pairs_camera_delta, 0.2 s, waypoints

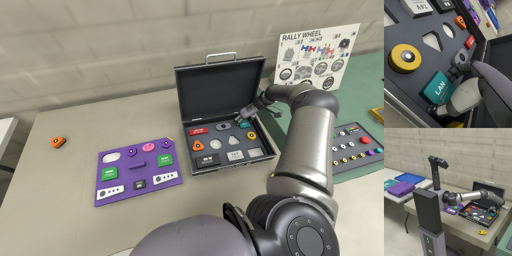R 268 -28 760, 6 52 85, -98 21 -6, 60, tips 13 2 105, 20 75 105, 5 74 105, -8 36 47. Base. Head -14 57. Camera 663, 0 -54 -84

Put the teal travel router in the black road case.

position x=+0 y=+0 z=+0 rotation rx=+0.0 ry=+0.1 rz=-0.1 grip=+1 thumb thumb_x=+0 thumb_y=+0 thumb_z=+0 index index_x=+0 index_y=+1 index_z=+0 middle middle_x=+0 middle_y=+2 middle_z=+0 ring ring_x=+0 ring_y=+0 ring_z=+0 | base forward=+0 left=+0 turn_left=+0.0
